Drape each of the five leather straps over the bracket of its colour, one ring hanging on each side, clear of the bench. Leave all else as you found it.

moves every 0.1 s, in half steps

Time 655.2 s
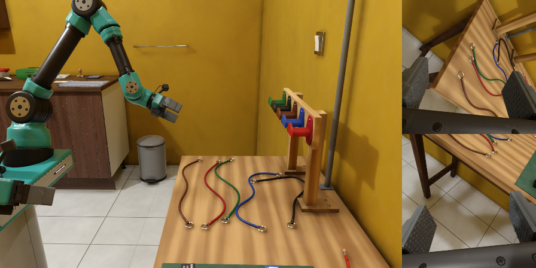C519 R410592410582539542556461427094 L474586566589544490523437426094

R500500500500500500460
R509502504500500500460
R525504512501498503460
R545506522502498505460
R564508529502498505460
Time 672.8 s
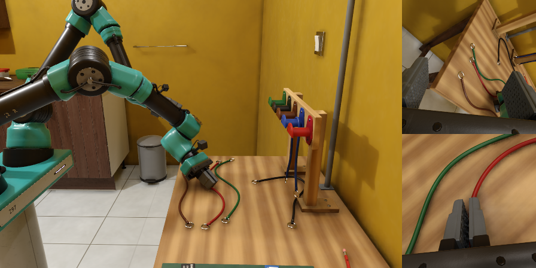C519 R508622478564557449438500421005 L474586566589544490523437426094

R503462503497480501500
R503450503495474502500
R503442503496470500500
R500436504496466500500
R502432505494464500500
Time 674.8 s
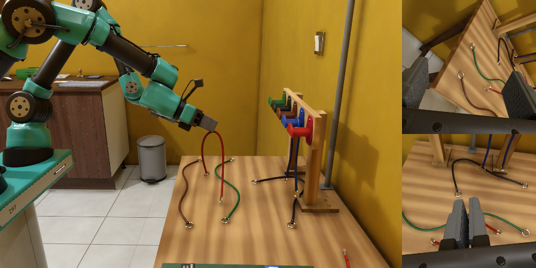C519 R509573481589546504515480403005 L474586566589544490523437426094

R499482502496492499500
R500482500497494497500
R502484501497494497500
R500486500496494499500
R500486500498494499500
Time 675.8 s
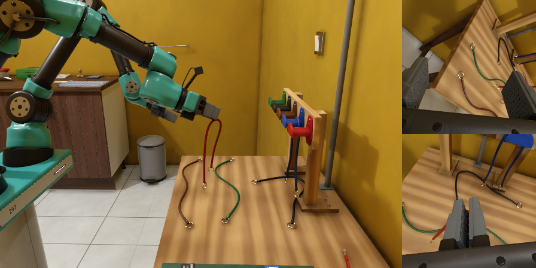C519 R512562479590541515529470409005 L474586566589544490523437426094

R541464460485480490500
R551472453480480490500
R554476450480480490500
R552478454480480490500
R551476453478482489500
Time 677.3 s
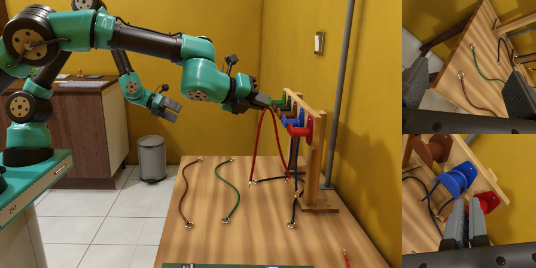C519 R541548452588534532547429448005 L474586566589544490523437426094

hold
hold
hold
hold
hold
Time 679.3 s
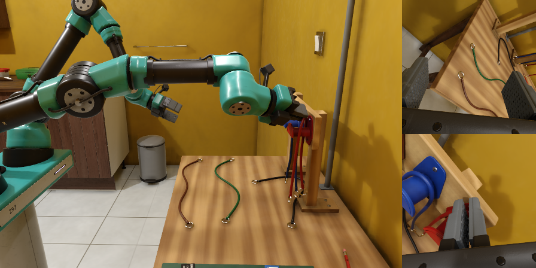C519 R564554446589532533546428447005 L474586566589544491523437426094

R502512507500500500508
hold
hold
hold
hold
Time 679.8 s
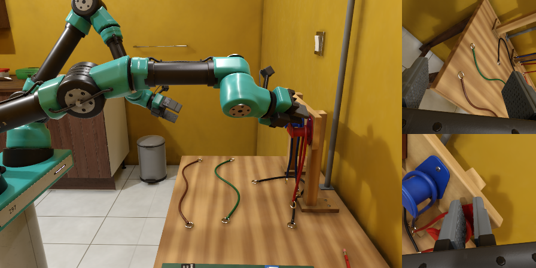C519 R565555446589532533545428447013 L474586566589544490523437426094

hold
hold
R498492499506502502500 L506502490502506501460
R496484499511504504500 L514506475503512499460
R496478499515506506500 L524510460504520500460
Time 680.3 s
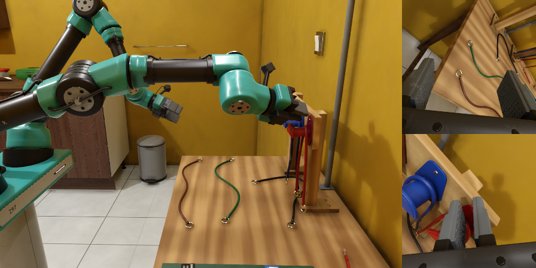C519 R564553446589532533546432442013 L477587562589544485518438423076

R496476499519506507500 L530512450507528498460
R494472498519506505500 L536514441508532497460
R488472497519506507500 L539516434510534497500
R466482499512502513500 L540516432511534498500
R439492502503496519500 L540516432512534496500
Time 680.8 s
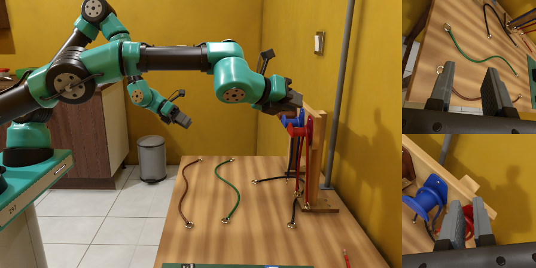C519 R558547446587535535549446432013 L487591545582545463492446416032

R422498502497492518500 L540516432511534494500
R415504503495490517500 L542516432511534494500
R408506500495490519500 L542516432513534494500
R403510494495490519540 L539518434514534492500
R399514484495492517540 L540520432514532492500
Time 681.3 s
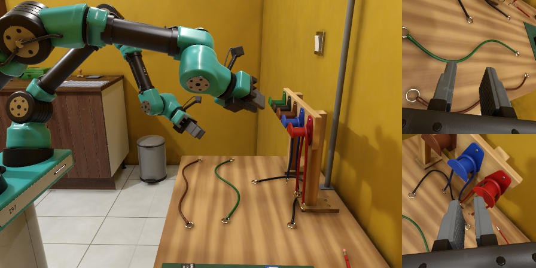C519 R534548445577550540563453438020 L498596526569546445462458417032

R400520476495492517540 L542520432516532491500
R399526467495494517540 L542520432517532489500
R401530461495496517540 L542524432517530489500
R405530458496498516540 L541526434518528488500
R406532455497498514540 L540526436518528488500
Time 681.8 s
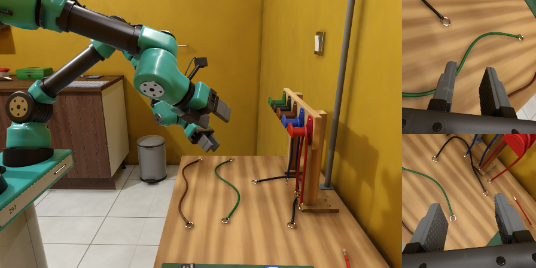C519 R506555436568562540571460442065 L510603507557551435436477427032

R408534451497498514533 L540526436518528486500
R408534451497500514500 L539526438518526486500
R408532451497502514500 L536526446518524488500
R406532450499502514500 L532524452516520487500
R409534452499502514500 L522516466511514489500
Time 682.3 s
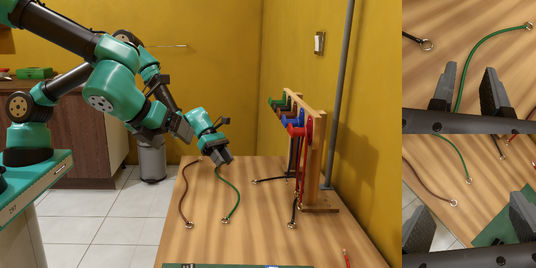C519 R481564422560570538575468442094 L520610492548556432420497441032

R408534451497502512500 L515510478507508492500
R408532451497504512500 L508506490
R408532451499506513500 L501502496
R409532452499506513500 L500498500500500500500
R409532452499506513500
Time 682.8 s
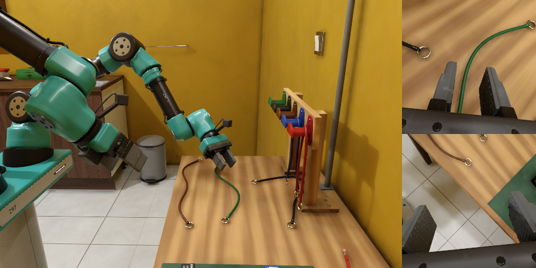C519 R455573409554577534575475438094 L521611490548556432418500442032

R408532451499508513500 L500500500
R411532452500508511500
R419530455500508511500
R431524462499508508500
R450518474500506506500
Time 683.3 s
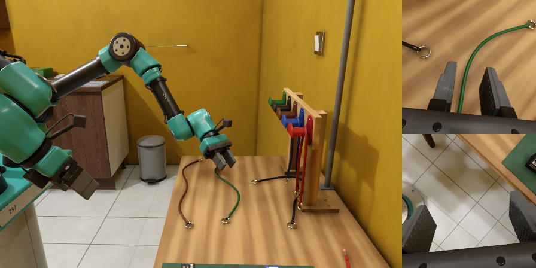C519 R433581397550581530572481433094 L521611490548556432418500442032

R470512484500504504500
R484506492
R495500496499500502500
hold
hold
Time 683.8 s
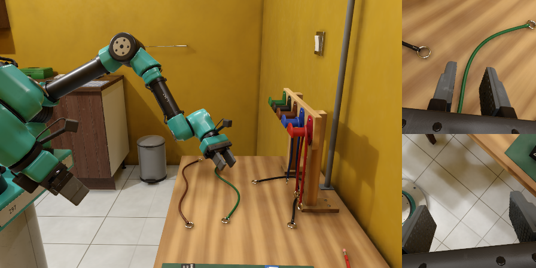C519 R430582396548582530571483432094 L521611490548556432418500442032

L504516495
L507534488
L507544488
L506548490
L504542495
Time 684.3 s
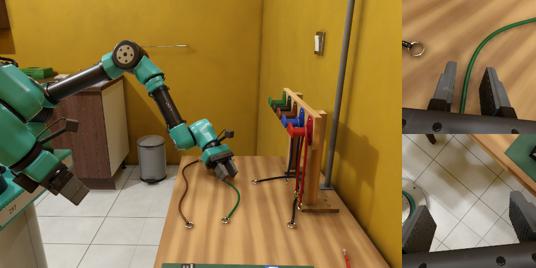C519 R430582396548582530571483432094 L523621488548556432418500442032

L501532498
L500514500
hold
L500502500
L500502500500500500468
hold
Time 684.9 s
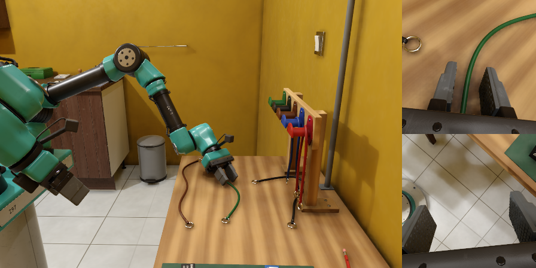C519 R430582396548582530571483432094 L523623488548556432418500442032

hold
hold
hold
hold
L499500497
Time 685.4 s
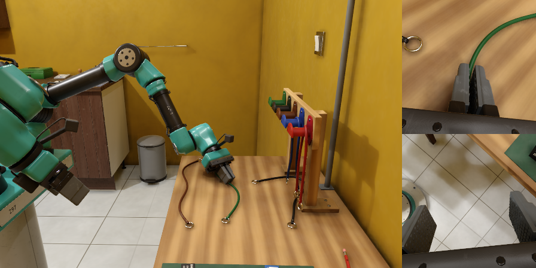C519 R430582396548582530571483432094 L523623488548556433418500442006

L501484498501502498500
L501464498501504496500
L500438500505506493500
L500420500506508490500
L500402500508510486500
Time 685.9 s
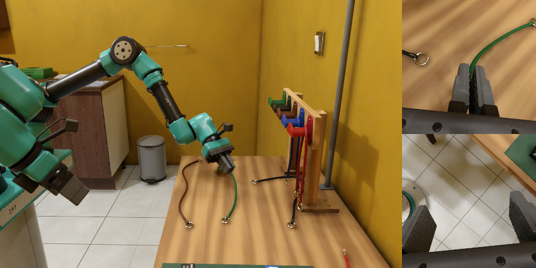C519 R430582396548582530571483432094 L523611487548556432416507446006

L502398501508510484500
L502402501507508483500
L502412501506506485500
L501424498505506487500
L501438498504504491500
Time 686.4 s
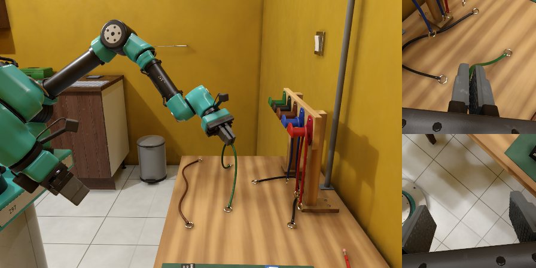C519 R430582396548582530571483432094 L523586487551553433415522453006

L502450501503502493500
L502454501503502493500
L502464501503502493500
L502466501503502493500
L500470500502502494500
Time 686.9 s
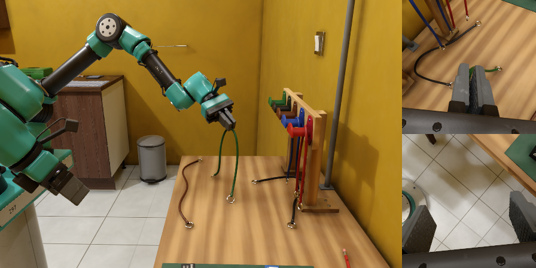C519 R430582396548582530571483432094 L523574488554552433416530455006

L500476500501502496500
L500478500501502496500
L502478501501502496500
L502476501501500496500
L505476504502500494500
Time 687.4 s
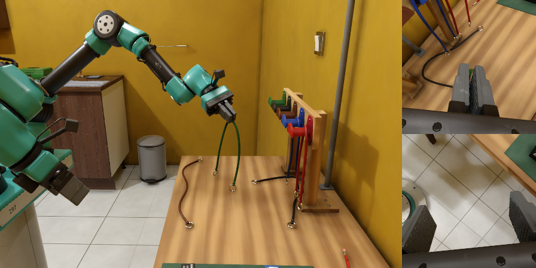C519 R430582396548582530571483432094 L523567488555551433416534457006

L511466515504500491500
L523458528504498489500
L537454547505494487500
L549460562505492487500
L552462570508490486500
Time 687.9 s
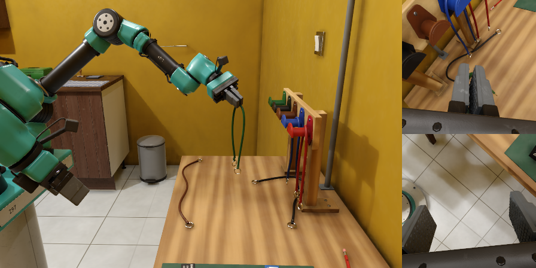C519 R430582396548582530571483432094 L531557498562547438422544456006

L550466565508490486500
L549468562508490486500
L544472558507492488500
L534476545506494491500
L523484528505496493500
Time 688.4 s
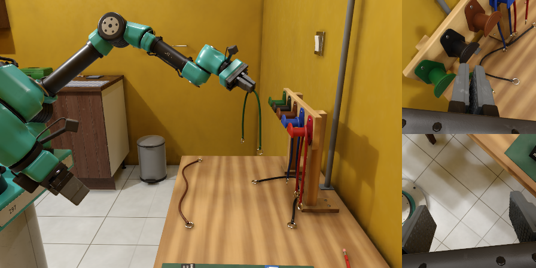C519 R430582396548582530571483432094 L543548514572544446431556454006

L512492513
hold
L500500500
hold
hold
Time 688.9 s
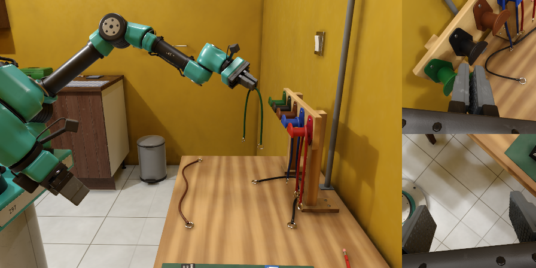C519 R430582396548582530571483432094 L544547516573543447433557454006

hold
hold
hold
hold
hold
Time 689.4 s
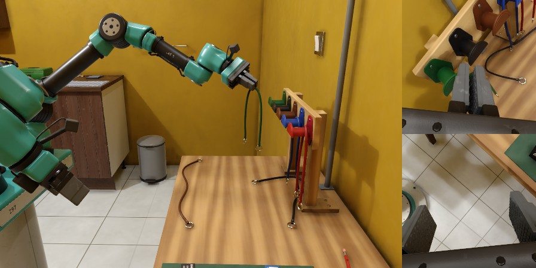C519 R430582396548582530571483432094 L544548516573543447433557454006

L516500502
L533500504
L543504506
L545500507
L545504511
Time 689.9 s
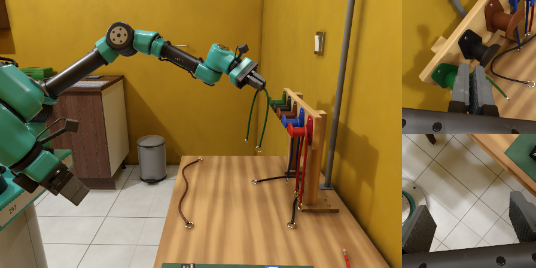C519 R430582396548582530571483432094 L553548517573544448432557454006

L542502512
L541504516
L539502515
L535502514
L532506512
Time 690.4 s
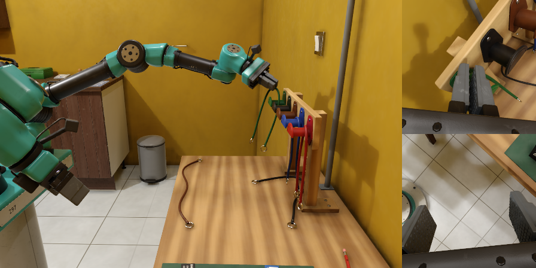C519 R430582396548582530571483432094 L564549521573544447432557454005

L522516504
L511524494
L504524489500498500500
L501522492500498500510
L500512496500500500509
